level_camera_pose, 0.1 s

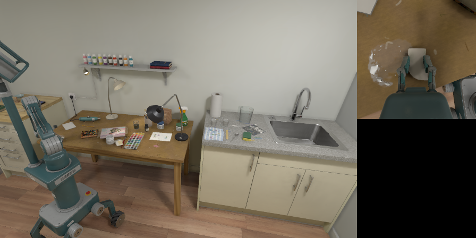R -1111 1029 1540, 37 68 63, 87 -1 -49, 29. Base. Camera 1806, 0 47 88, 100 -1 0
R222757635537568563587499451029 B500500500

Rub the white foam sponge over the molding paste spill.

R216757634537568563587499451029
